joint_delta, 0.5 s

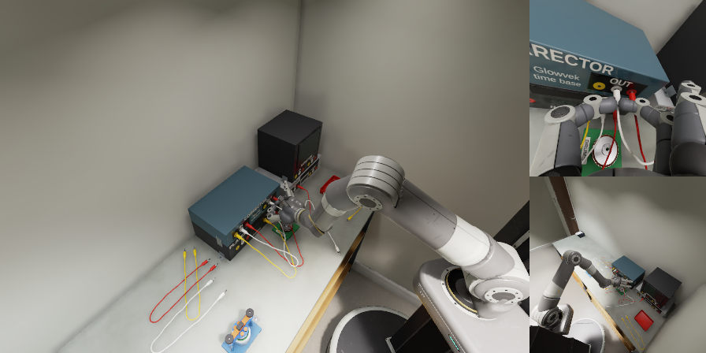R joints 26 53 -24 116 30 -52 97, 473 -561 140, 38 -81 -44, -76 -54 35, 0, tips 0 -13 157, 30 107 171, 0 11 160, -30 101 175. Torso joints 821. Base. Camera 671 211 1017, -15 -73 -67, -98 20 -1

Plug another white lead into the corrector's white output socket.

R514483505522464483512522t500489500i500511492m500512500r500514490 B500500500
